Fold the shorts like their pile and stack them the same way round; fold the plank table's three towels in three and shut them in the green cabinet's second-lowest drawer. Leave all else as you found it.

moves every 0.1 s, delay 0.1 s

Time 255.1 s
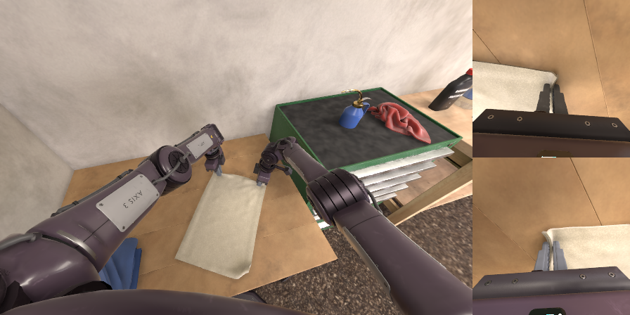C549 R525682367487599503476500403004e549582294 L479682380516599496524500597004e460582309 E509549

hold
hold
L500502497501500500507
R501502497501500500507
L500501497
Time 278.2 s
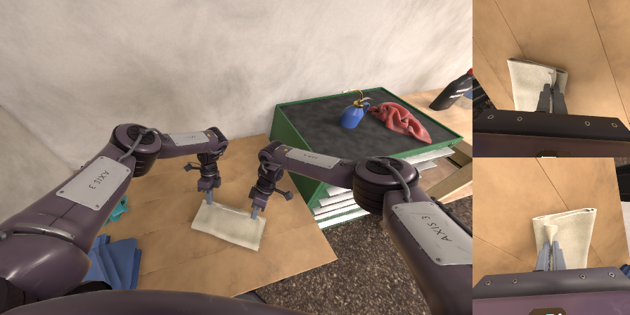C549 R516676324477590462471456415004e568575296 L472677339498589455528544585004e446571314 E509549

hold
hold
L500498497499500500500
hold
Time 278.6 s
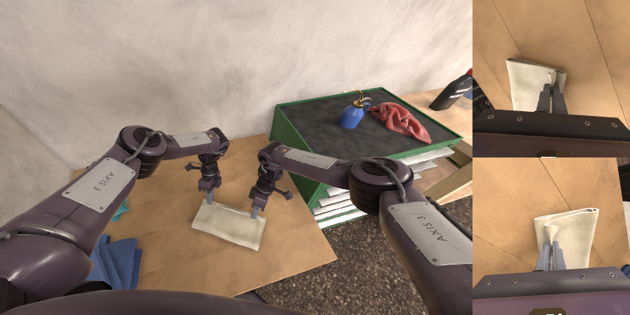C549 R516677324476590462472457415004e567575296 L472677340498589455528543586004e447572314 E509549

R501499498500500500518 L500499497500500500518
hold
hold
hold
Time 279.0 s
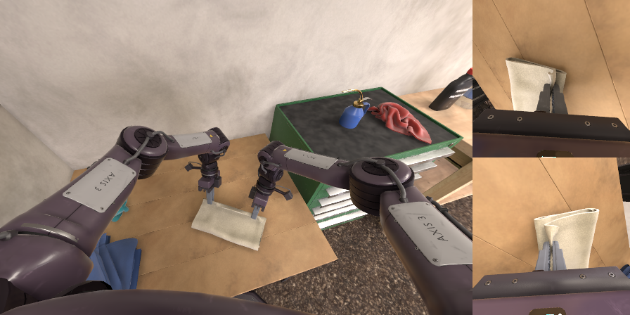C549 R516677324477590462472457414008e567575296 L472677340498589455528544585004e447572314 E509549

hold
hold
hold
hold
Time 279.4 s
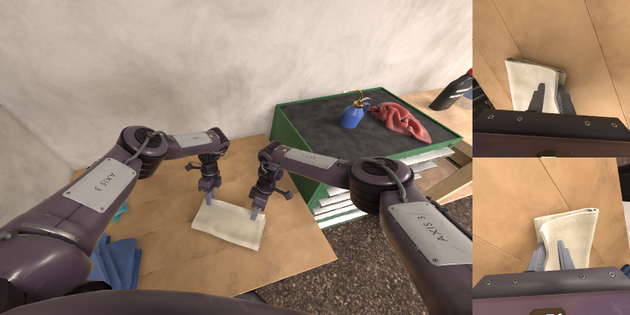C549 R516677324477590462471456415022e567575296 L472677340498589455528544585022e448572314 E509549

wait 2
R501499499501500500500 L499499497501500500500
R502499500503500499500 L500499498503500499500
R503499501505500498500 L500498500505500498500
R504499502508500497500 L500497502508500497500
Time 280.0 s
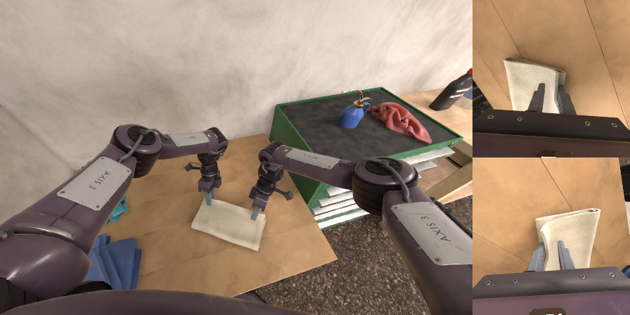C549 R517677324477591465471459413022e569575295 L472677340499591458529541587022e445571314 E509549

R504499504509500497500 L501498504509500497500
R504498505509500497500 L501498505509500497500
R504499506510500497500 L502499505510500497500
R504500506510500496500 L502499505510500497500
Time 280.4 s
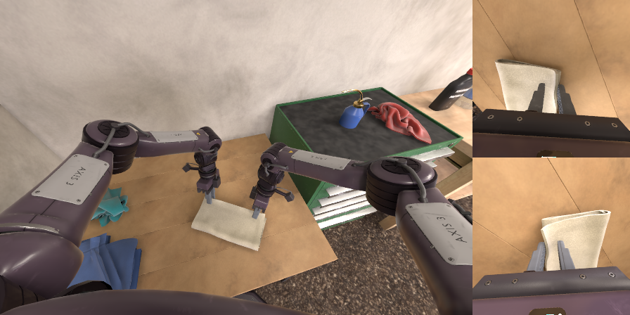C549 R518676327482596477470473409022e575573295 L472676342503595470530528591022e434568314 E509549

R503500506509500496500 L503499506509500496500
R504499507509500497500 L503499508509500496500
R504499509509500497500 L503499509509500497500
R505499511509500497500 L504499511509500497500
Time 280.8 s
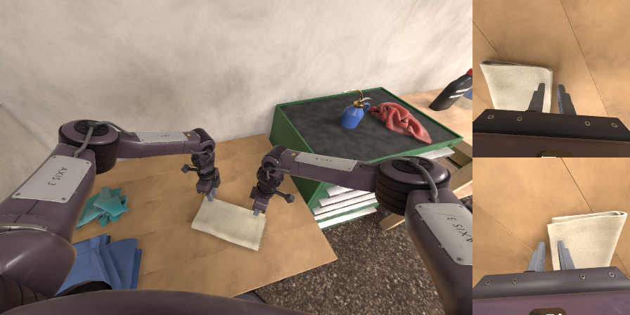C549 R520677331487599491468488406022e578572294 L474677346508598484532513594022e425567312 E509549

R505497513508500498500 L506497513508500497500
R506494514506500498500e499493502 L506494513506500498500
R504494510504500499500e497493503 L505493510504500499500
R502496504 L502496504
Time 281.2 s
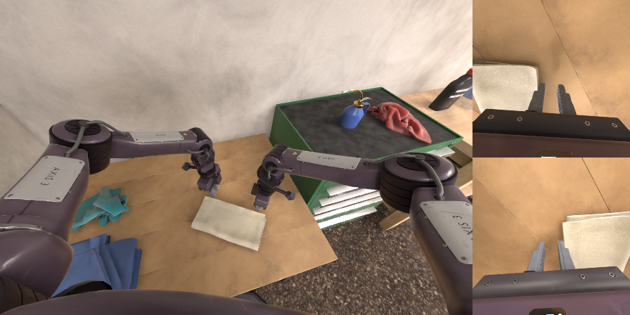C549 R522675337490600502468499405022e579570294 L476675352511599494532502595022e422566312 E509549

hold
hold
hold
hold
R499488498502500499500 L500487498502500499500
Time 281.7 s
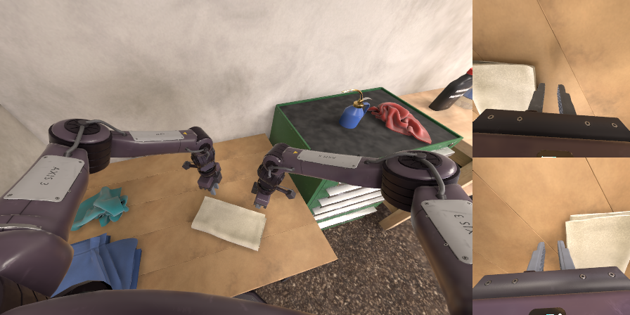C549 R522675337490599503468499405022e580569294 L476675352511599495532501595022e422566312 E509549

R498475497503500499500 L500474497504500499500
R497463494505500498500 L498463494505500499500e482478496
R497457489506500498500 L497456490505500498500
R497456486505500498500 L496456488506500498500
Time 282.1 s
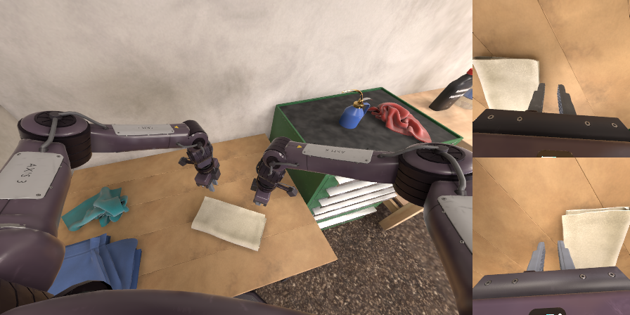C549 R521663336493599509468506405022e583564294 L475663351513599501532495595022e416560310 E509549

R498460484504500498500 L494460486505500499500
R499463480504500499500 L491463483504500499500
R500466474503500499500 L486466479503500499500
R501468468503500499500 L481468475502500499500
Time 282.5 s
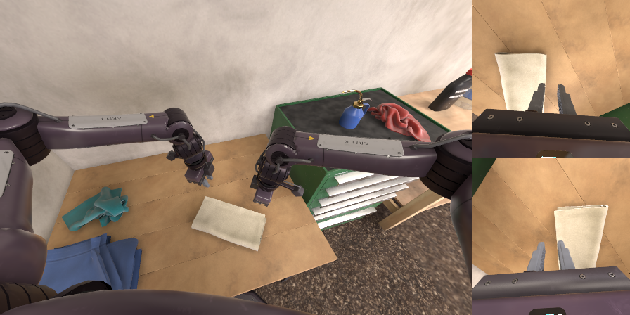C549 R520646328495599516468513406022e589556293 L472645344515598509531487594022e403552304 E509549

R502470463503500499500e506467495 L477469472503500499500
R504473457503500498500e502456495 L472472468503500499500e466492465
R505475454502500498500e501460493 L469476466502500499500e466494461
R504481460501500499500e499470494 L473482470502500499500
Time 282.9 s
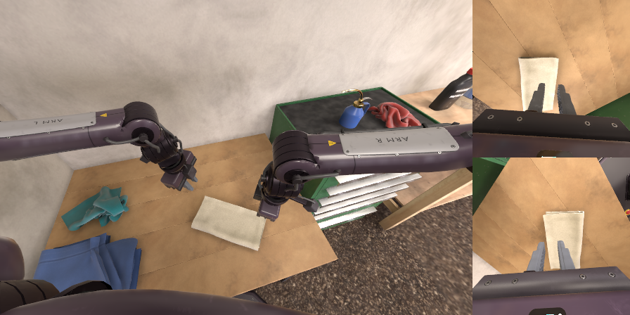C549 R521632311497598521469519407022e592542290 L460632332517598514531482593022e388547290 E509549

R504489469501500500500e500482495 L480488477
R503496483 L490495488500500500500
hold
hold
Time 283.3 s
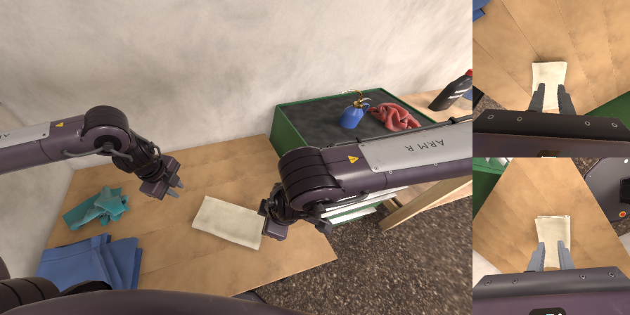C548 R523628301497597523469520407022e593533289 L453628325518597516531479593022e379548277 E509549

hold
R500499498
hold
R500498497 L500498498
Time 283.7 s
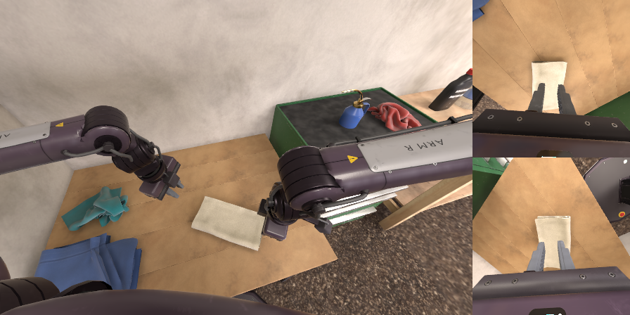C549 R523628301497598522469520407022e593533288 L453628324518597515531480593022e379548277 E509549

L500498498
hold
hold
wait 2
B496495503
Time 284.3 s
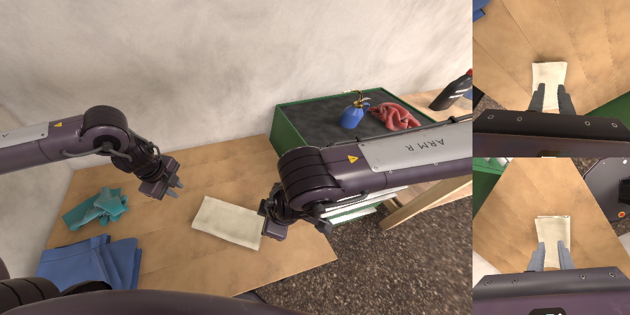C549 R523628301497598522469520407022e593533288 L453628324518597515531480593022e378548276 E509549

B490485507
B483475512
B478466516
B473458519
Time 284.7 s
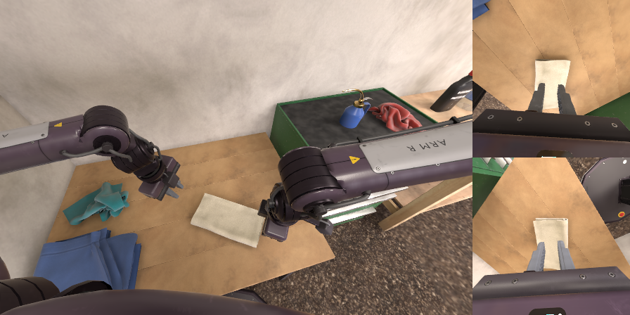C549 R524628300497598522469520407022e595533286 L454628323518597515531480593022e380548275 E509549

B469452522
B466449524
B466448525
B466448525
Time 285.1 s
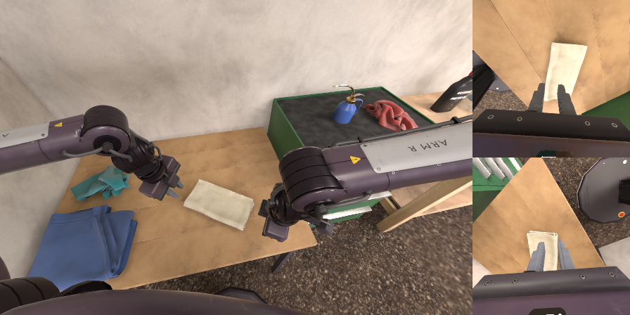C549 R523628301497597522469520407022e593533288 L453628324518597515531480593022e379548277 E509549

B468451524
B471455522
B475462518
B480470514
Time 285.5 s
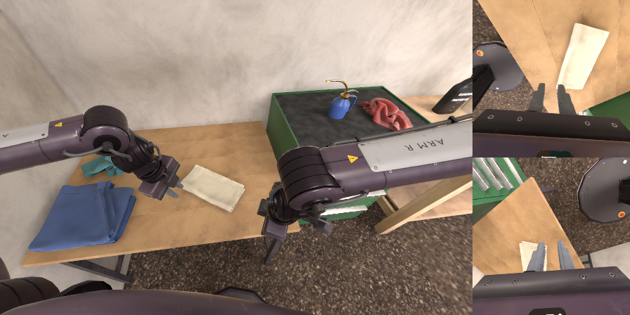C548 R522628301497597522469520407022e592533289 L453628324518597515531480593022e378548277 E509549

B486480510
R498500500500500499500 B493490505
B498496502
B500493502
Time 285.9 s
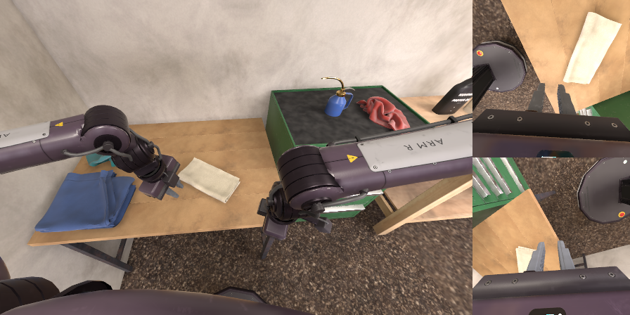C548 R522628302497597522469520407022e591533290 L452628325518597515531480593022e377548278 E509549

B500485504
R503499497 B499477506
B499469508
B499462509
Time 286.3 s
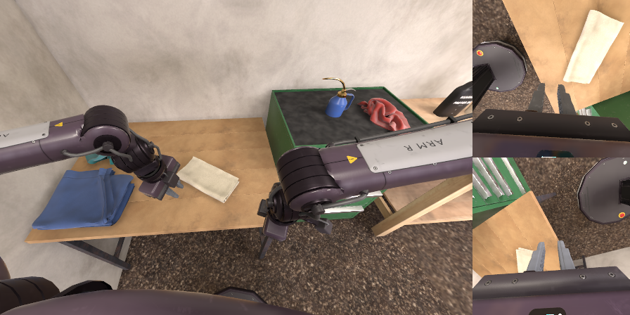C549 R524628300498598522469520407022e595533287 L454628324518597515531480593022e381548276 E509549

B498456511
L500500500 B498451513
B498446515
B498442516
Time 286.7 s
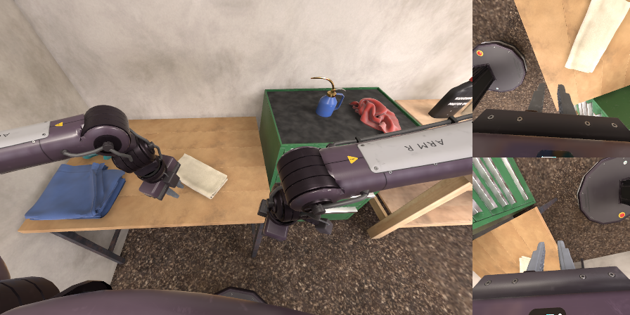C549 R523628301497597522469520407022e593533288 L453628324518597515531480593022e379548277 E509549

B498438517
B498435518
B498433518
B498432518
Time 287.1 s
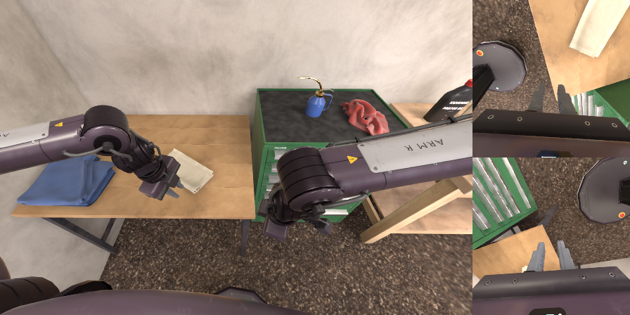C549 R523628301497597522469520407022e593533288 L453628324518597515531480593022e379548277 E509549

B498432518
B498433518
B499434518
B499436518
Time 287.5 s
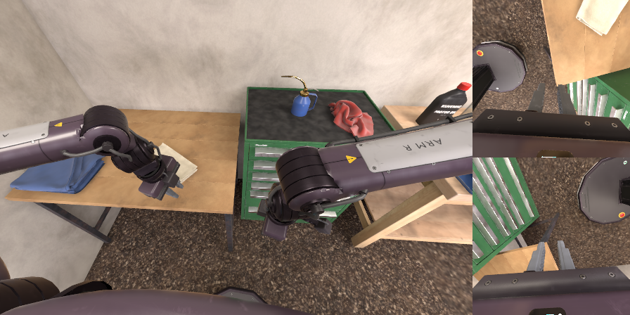C549 R522628301497597522469520407022e592533289 L453628324518597515531480593022e378548277 E509549

B498439516
B498444515
B498448514
B498454513
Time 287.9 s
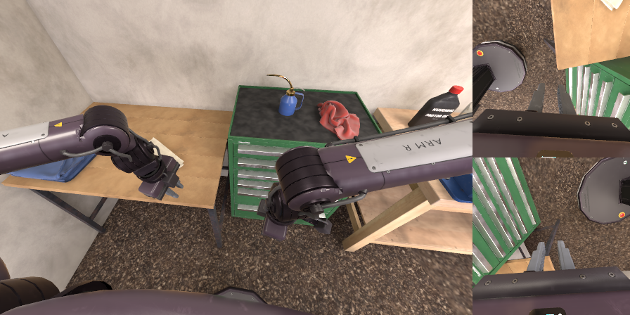C549 R522628301497597522469520407022e591533289 L453628324518597515531480593022e378548277 E509549

B498460511
B499466509
B499473507
B499480505
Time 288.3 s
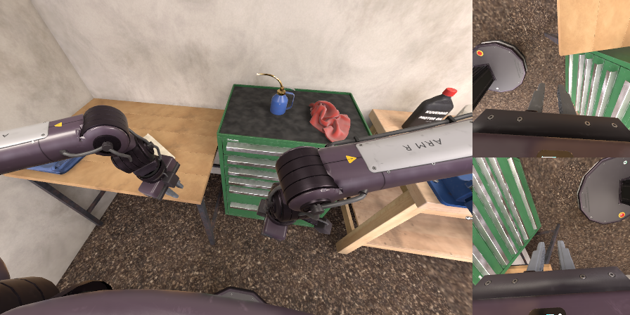C548 R522628301497597522469520407022e591533289 L453628324518597515531480593022e378548277 E509549

B500488503
hold
hold
hold
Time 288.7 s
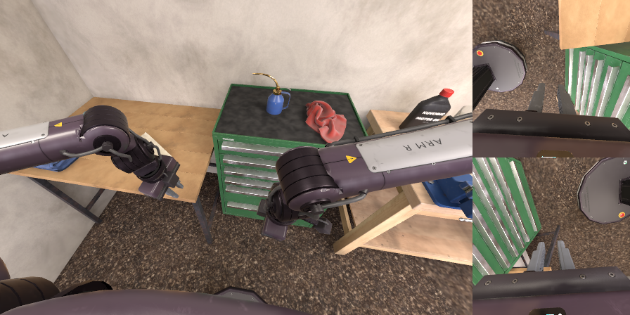C548 R522628301497597522469520407022e591533289 L453628324518597515531480593022e377548277 E509549

hold
hold
hold
hold
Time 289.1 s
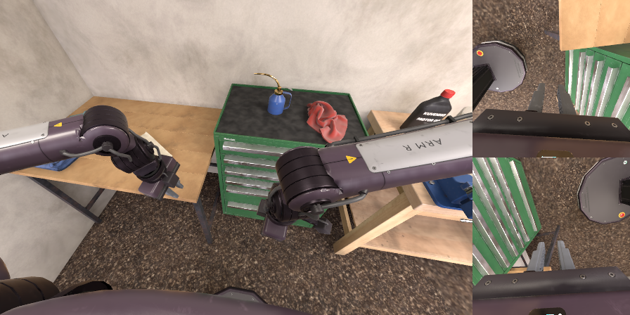C549 R523628301498598522469520407022e592533289 L453628324518597515531480593022e379548276 E509549

hold
hold
R509504500501500500540 L499501497
R520509501502499499540 L497502495500499500500
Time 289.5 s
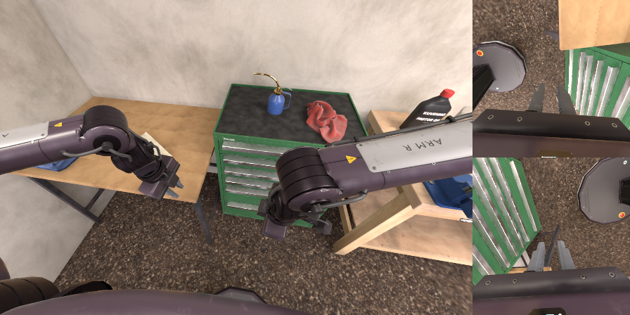C549 R522628301497597522469520407022e592533289 L453628324518597515531480593022e378548276 E509549

R528512502503499499540 L496503494
R532514504504499499540 L495504493500498501500
R535518505504499498540 L494506492
R539520507505499498500e528511477 L492507491500498501500
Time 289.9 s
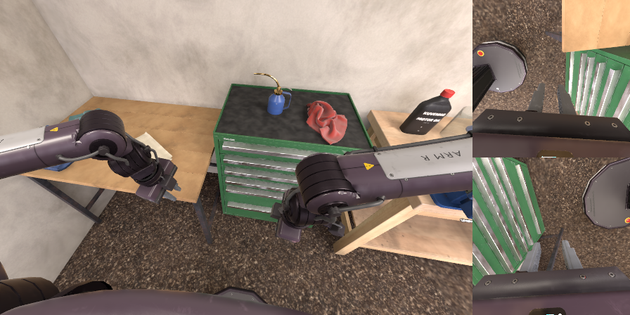C549 R533633303498597526471525408045e602537283 L451629322517597515529480594022e377549274 E509549

R542521508505498498500 L490508490500497500500
R545523510506498497500 L489508489501497500500
R546524511507498497500e534526459 L488509488500497501500
R544524512507498497500e530531452 L488510488500497501500
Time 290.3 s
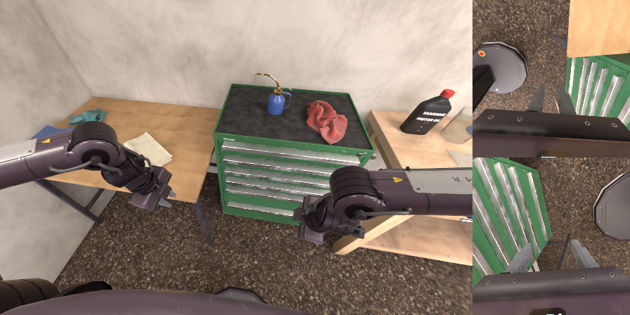C549 R551643307501594533474533409070e616543271 L446633318516597516526480595022e374551268 E509549

R543523512507498497500e524526454 L488510488500497501500
R539521512507498497500e516519460 L488510488500497501500
R534519513507498497500e511515468 L488510488500497501500
R531518513507498497500e507512475 L487510488500497501500
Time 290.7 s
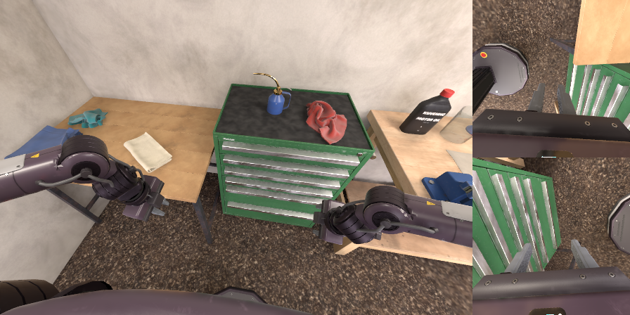C548 R570653313504590543478543412070e626554252 L441638314514598517522480596022e372553261 E509549

R527515512507497497500e504510480 L487510488500497500500
R523512511507497497500e503508485 L487510488500497500500
R518509510507498498500e501507490 L487510488500497501500
R514507509507498498500e500507493 L487510488500497501500
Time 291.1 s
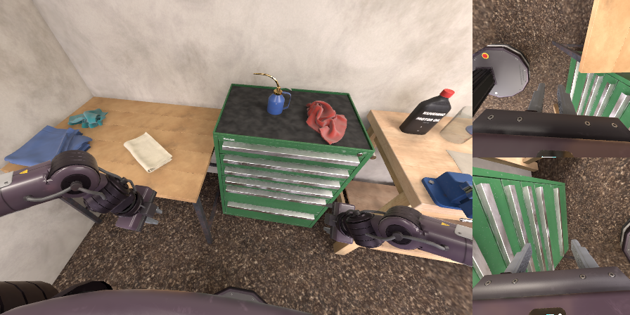C548 R583661319507585552483552416070e629558242 L435643309513598517517481597022e370555253 E509549

R510505508507497497500e501506494 L487510489501497501500
R506503506508498497500e501506495 L487510488501497501500
R503500505510499498500 L487510488500497500500
R500498505512499498500 L487510488500497500500
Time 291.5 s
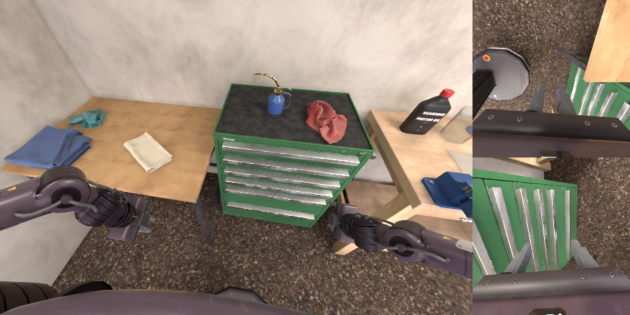C548 R587664322509579561488561422070e629561239 L430647304510598518513480597022e370556244 E509549

R497496507514500498500e498512501 L487510488500497501500
R494496508514500498500e496516506 L487510488500497501500
R492496509514500498500e494519511 L487510488500497501500
R489496511515500498500e492523514 L487510488500497501500
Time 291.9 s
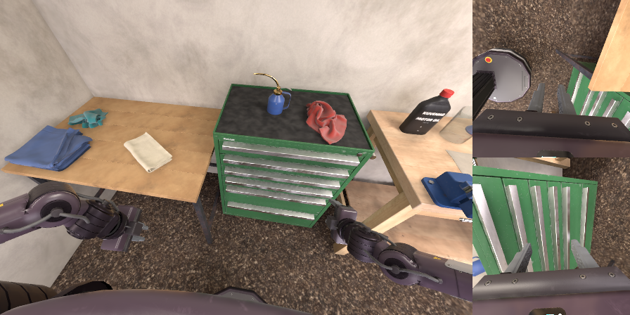C548 R586663326510566574491575435070e629566239 L424652299509598519509481598022e370556236 E509549

R486495513515500498500 L487510489500497500500
R484494514514500498500 L488510488500497500500
R481494515514500498500 L488510488500497501500
R479494516514500498500 L487510488500497501500e502501484
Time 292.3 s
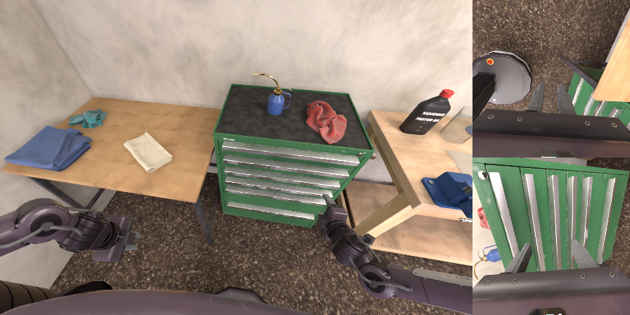C548 R581661332512548587493588452070e624576247 L418657294507598519504481598022e371555229 E509549

R476493518515501498500 L487510487500497501500e503501483
R473492519515501498500e473535517 L488509488501497501500e503498486
R472492519514500498500e474536507 L488509489501497500500e503496490
R473492519513500498500e473535502 L489509489500497500500e501493495
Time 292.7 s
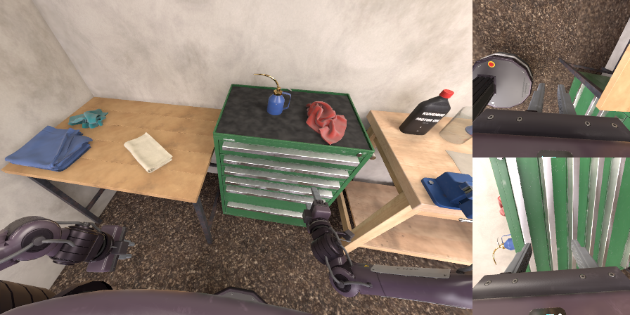C548 R570659340513528595496596472070e614590256 L413662289505598519500481598022e373555222 E509549

R473491518511500498500e473532500 L490508489500497501500e500491501
R475493517510500499500e473528499 L491507491e500492500
R478493515509500499500e474524500 L492506492500498500500e500495500
R480493512508500499500e476520500 L494505493500498500500e500495501
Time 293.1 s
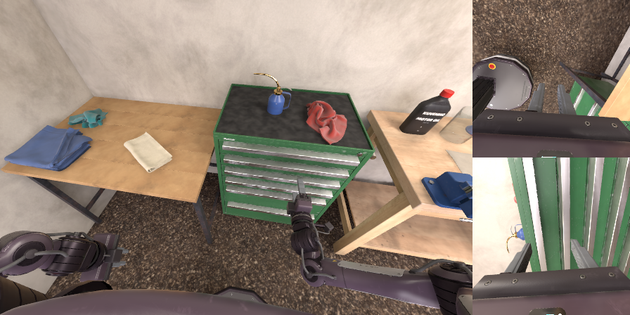C548 R558655348514511598498599489070e603604256 L408665285504598520496481598022e373551220 E509549

R483494510506500499500e479516499 L495504494e499495503
R487496508505500499500e482513498 L496503495500499501500e499495504
R493498504503500500500e489508499 Le499497503
hold
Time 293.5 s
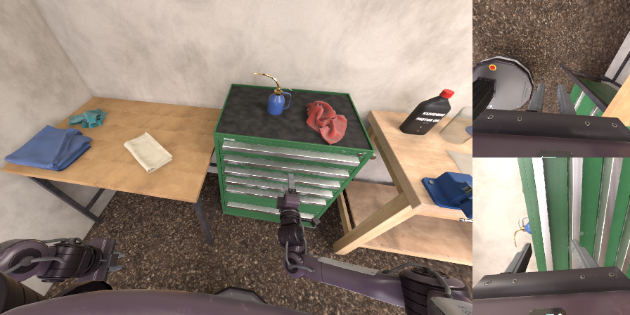C548 R550653353514501599500600499070e594611256 L406668283503598519494481598022e373549221 E509549

L501499499
R501499499
hold
hold
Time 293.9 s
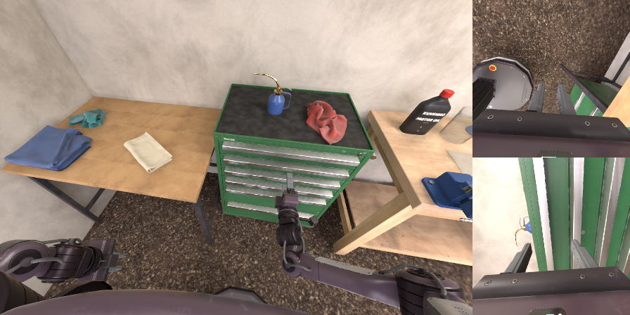C548 R550653354514500599500600500070e593612255 L405668282503598519494481598022e373549221 E509549

R501500500 L501500500
R501500501
hold
L501499500
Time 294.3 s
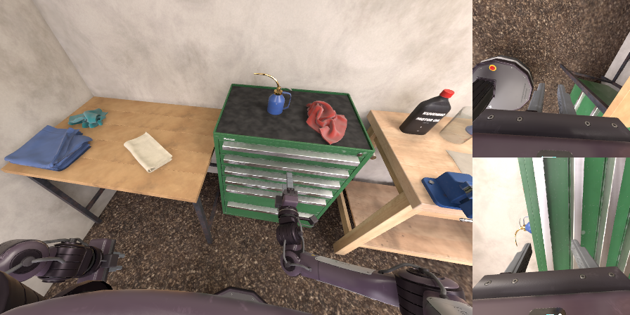C548 R550653354514500599500600500070e593612256 L406668283503598519494481598022e373549221 E509549

hold
hold
R501500499 L501500499
R501503499 L501502499
R501506499e500507500 L501506499e500506500
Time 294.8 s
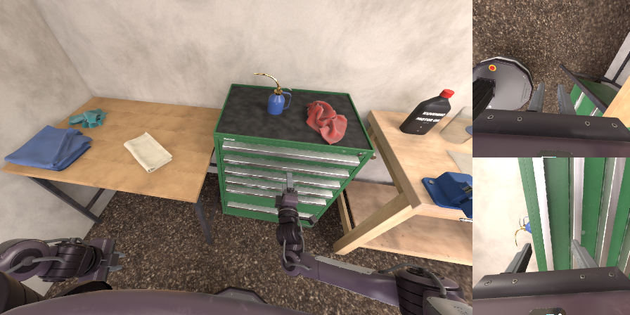C548 R550653354514500599500600500070e593612256 L406668283503598519494481598022e373549222 E509549

R500509499e501511500 L500509499e500511498
R501512499e501514500 L500512499e501514498
R501515499e500516500 L501515499e500516500
R501519498e500519500 L501519499e500519501
